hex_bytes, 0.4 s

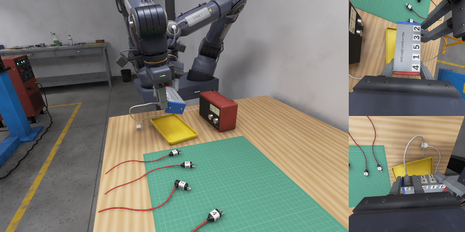R -47 212 541, 5 99 16, -32 -14 94, 30. L -42 224 641, -11 87 -47, -89 -30 -34, 60. Camera 344, -2 44 90, 100 4 0

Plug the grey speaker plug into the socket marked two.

8C87F36AF82A802835BAA7DD7DD85289D8368278A7
